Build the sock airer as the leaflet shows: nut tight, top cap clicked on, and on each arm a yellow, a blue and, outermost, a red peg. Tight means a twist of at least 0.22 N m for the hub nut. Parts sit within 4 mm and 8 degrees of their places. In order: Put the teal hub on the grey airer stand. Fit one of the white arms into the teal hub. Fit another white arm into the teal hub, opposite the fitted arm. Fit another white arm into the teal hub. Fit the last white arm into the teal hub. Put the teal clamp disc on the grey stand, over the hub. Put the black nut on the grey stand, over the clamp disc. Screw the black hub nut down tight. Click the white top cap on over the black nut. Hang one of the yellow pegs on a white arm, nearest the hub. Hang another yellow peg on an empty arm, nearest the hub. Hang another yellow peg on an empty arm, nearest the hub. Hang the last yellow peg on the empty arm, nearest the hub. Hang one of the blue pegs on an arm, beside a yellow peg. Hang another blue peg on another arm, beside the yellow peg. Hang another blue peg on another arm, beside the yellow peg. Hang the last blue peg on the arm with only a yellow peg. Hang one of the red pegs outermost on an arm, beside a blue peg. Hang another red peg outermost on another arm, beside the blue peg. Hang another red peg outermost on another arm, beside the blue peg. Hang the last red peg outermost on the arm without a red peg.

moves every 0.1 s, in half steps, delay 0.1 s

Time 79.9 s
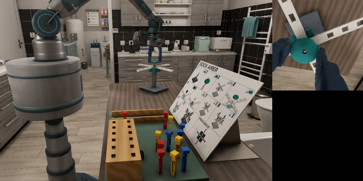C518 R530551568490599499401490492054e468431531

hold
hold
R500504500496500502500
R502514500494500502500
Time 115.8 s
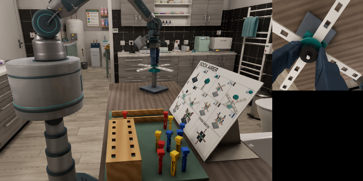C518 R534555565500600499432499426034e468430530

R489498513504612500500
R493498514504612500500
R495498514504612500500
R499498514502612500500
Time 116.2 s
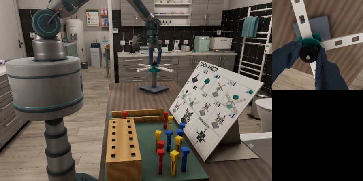C518 R532555569500600499400500498034e468430532

R501496514502612500500
R505496514502610498500
R507496512502610498500
R510496510502612498500
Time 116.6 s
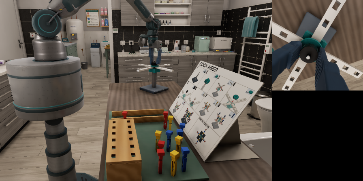C518 R534555572499600499430500571034e468432533

R512496507502612498500
R512496503502612498500
R514496501502610498500
R514496497500610498500
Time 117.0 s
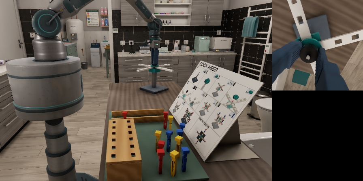C518 R537555573500600500503500600034e469434534

R514496495500612498500
R512496491500612498500
R512496489500612498500
R507496486500612498500
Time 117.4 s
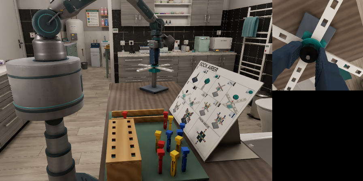C518 R540555572500600500575500567034e471436533

R505496484500612498500
R503496484500610500500
R499496482500610500500
R495496482500612500500
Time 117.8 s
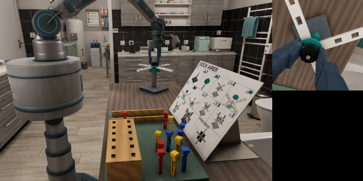C518 R541555569500600500600500492034e471435531

R493496484500608500500
R491496486498588500500
R494496490498564502515
R496496494500536502512
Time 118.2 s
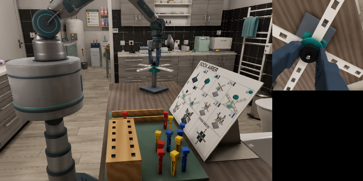C518 R540555566500600500575500434034e471434530

hold
hold
hold
hold
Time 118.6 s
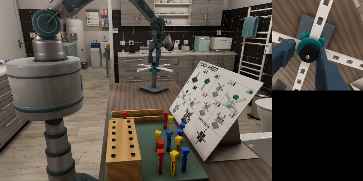C518 R540555566500600500571500429046e471434530

hold
R500498496
R502498494500496500500
R504498498500476498500
R504498506500450498500
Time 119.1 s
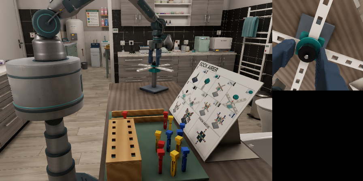C518 R541555565500600500575500434046e472434530

R505498514498418500500
R503498518498394500500
R501496520500382498500
R497496520500380498500
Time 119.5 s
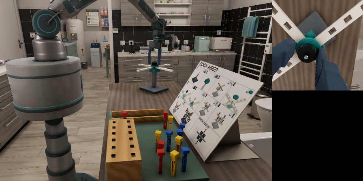C518 R542555569500600499600500499046e472436532

R493496520500380500500
R487498519500380500500
R483498515502380500500
R480498511502380500500
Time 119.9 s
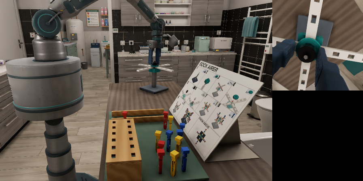C518 R540555573500600499565500576046e471436534

R478496507500380500500
R476498503500380500500
R476496499500380500500
R478498493500380500500
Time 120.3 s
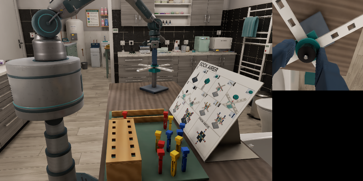C518 R536555574501600500484501599046e469434534

R479498489500380500500
R481498483500380502500
R485496481500380502500
R489498478500380500500
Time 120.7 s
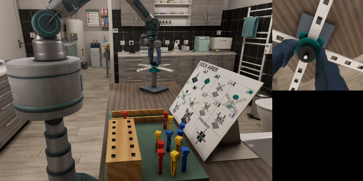C518 R532555571500600500414500551046e467431533

R493498478500380500500
R497496476498380500500
R503496476498380500500
R507498478498380500500
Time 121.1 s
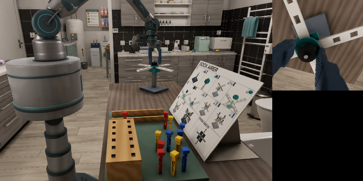C518 R532555567500600500406500466046e467429531

R513498481498380500500
R515498485498380500500
R518498489500380500500
R518498493500384498500
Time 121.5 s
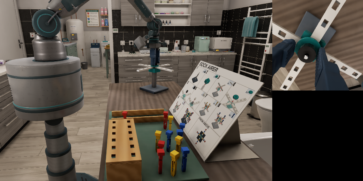C518 R535555564499600500465500406046e469431529

R516498495500404498500
R510496500498430498500
R504496504500462498500
R498498506
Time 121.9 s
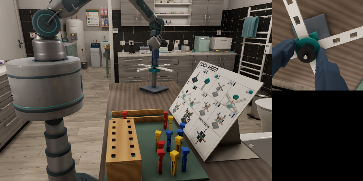C518 R538555564500600500518500402046e470432529

R496498504500500500500
R496498502500502500460
R498496500500500500460
R498496500500500500460
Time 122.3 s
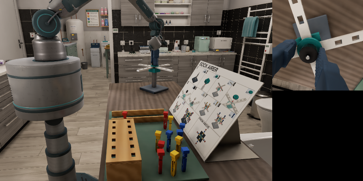C518 R538555565500600500518500402035e470432530

R498496498500500500490
R498496498500500500490
R498496498500500500490
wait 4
R494496498500524500500
R490496498500550500500
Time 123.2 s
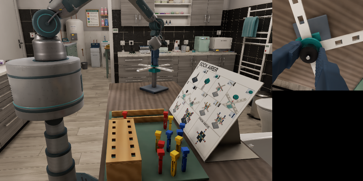C518 R538555565500600500517500402034e470432530

R486498499500578500500
R484498501500598500500
R482498505502608500500
R484498507502612500500
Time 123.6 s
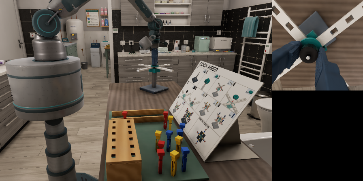C518 R535555565500600499458499409034e469431530

R486498511502612502500
R489498513502612500500
R491498514502612500500
R495498514504612500500
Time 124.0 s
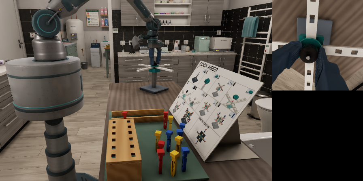C518 R533555567500600499405500468034e468430532

R499498516504610500500
R501498514504610500500
R505498514504612500500
R507498512502612498500
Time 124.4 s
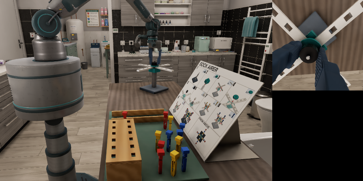C518 R533555571500600499411500546034e468432533

R510498510502612498500
R512498507502612498500
R514498503502612498500
R514496501502612498500
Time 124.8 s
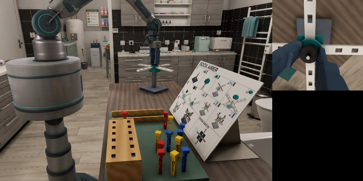C518 R535555573500600499473500596034e469434534

R514496497502612498500
R514496495502612498500
R512496491502610498500
R512496489500610498500
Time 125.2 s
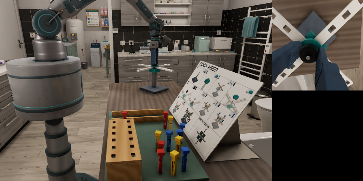C518 R539555573500600500552501586034e471436534

R509496486500612498500
R505496484500612498500
R503496482500612498500
R499496482500612498500
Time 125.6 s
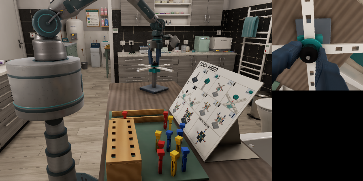C518 R541555570500600500598500522034e472436532

R495496482500612498500
R493496482500608500500
R491496486500588500500
R492496490498564500515
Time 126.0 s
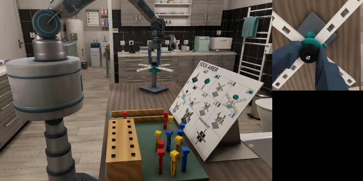C518 R541555567500600500584500446034e471434530

R494496494498536500512
hold
hold
R498498500
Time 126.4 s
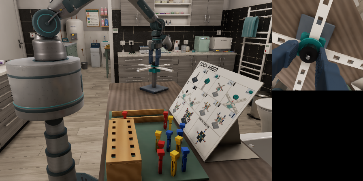C518 R540555566500600499570499428046e471434530

hold
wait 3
R500498498
R502498496500496500500
R504498498500476500500
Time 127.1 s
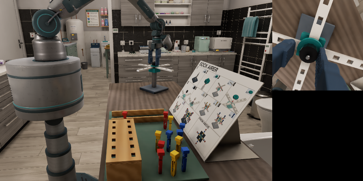C518 R540555566500600499570499429046e471434530

R504496504500452500500
R505496512500422500500
R505496516500398500500
R503498520500386500500
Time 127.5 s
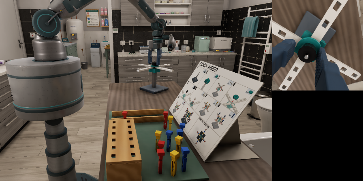C518 R542555567500600499593500464046e472436531

R497498520500384500500
R493498520500384498500
R489498517502386498500
R485498515502386500500
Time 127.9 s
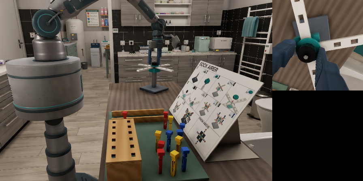C518 R541555572501600499589500546046e471437534

R482496511500386500500
R480496509500384500500
R478498505500384500500
R476498501500384500500
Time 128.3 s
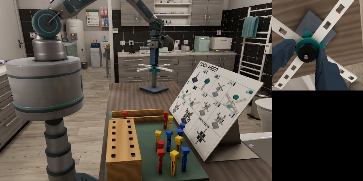C518 R538555574501600499525500597046e470435535

R478496497500386500500
R478496491500386500500
R479498487500386500500
R483498483500384502500
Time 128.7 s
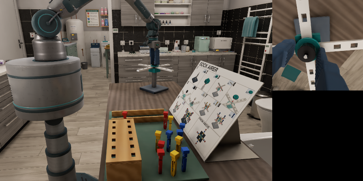C518 R534555573501600500445501584046e467432534

R487498481500384502500
R491498478498386500500
R493498478498390500500
R497496482500408500500
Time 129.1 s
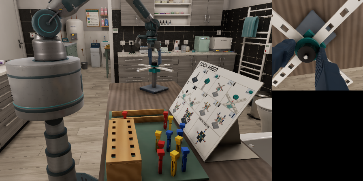C518 R531555569501600500401501516046e467430532

R501496486500432500500
R504498492498464500500
R506498498498488500500
hold
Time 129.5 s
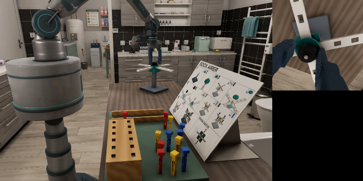C518 R532555567500600500403500474046e468430531

R500496500500502500460
R498496500500500500460
R500496500500500500460
R500498500500500500460
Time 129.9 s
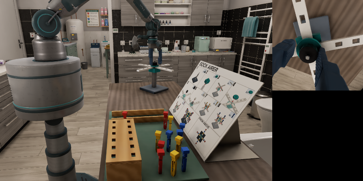C518 R532555567500600500403500474037e468430531

R498498498502500500490
R498498498502500500490
R498498498500500498490
hold
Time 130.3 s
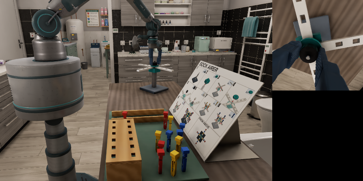C518 R533555568499600500403499474035e468430531

hold
hold
hold
R498498502500522498500
R496498506500546500500
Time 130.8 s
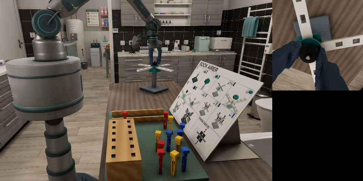C518 R533555568499600500402499479035e468430531

R498498510500570500500
R499498512502588500500
R501498514502598498500
R505498512502602498500
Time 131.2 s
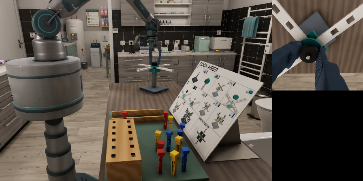C518 R533555570500600500408500538035e468431533

R507498512502602498500
R508498510502600498500
R510498508502600498500
R510498506502602498500
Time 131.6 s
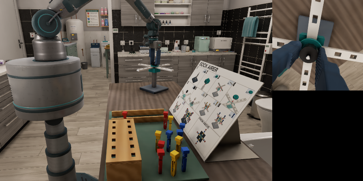C518 R535555573500600500457500590035e469433534

R512498501502602498500
R512498499502600500500
R512498497500600500500
R512498495500602498500
